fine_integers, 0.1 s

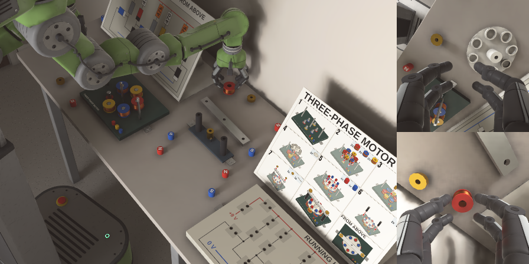R 622 -323 825, 6 4 -100, -56 83 0, 35, tips 18 -25 146, 18 26 146, -18 25 146, -18 -25 147. L 375 134 890, 0 0 -100, 89 46 0, 32, tips 19 24 146, 18 -24 146, -18 -25 146, -18 25 147. Base. Camera -427 -1011 2005, 52 40 -75, 62 -79 0
62163,-32302,82481,-8928,29417,387,3466,1844,-2504,14629,1842,2562,14599,-1842,2531,14645,-1842,-2504,14655,37454,13428,88988,16368,26781,-15,3249,1870,2436,14641,1842,-2413,14612,-1842,-2463,14625,-1842,2451,14665,0,0,0

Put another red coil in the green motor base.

62211,-32274,81179,-8939,29388,324,3546,1844,-2538,14628,1842,2613,14597,-1842,2510,14637,-1842,-2554,14653,37442,13427,88995,16375,26791,-11,3269,1861,2385,14639,1842,-2440,14620,-1842,-2471,14620,-1842,2476,14672,15,-6,-1
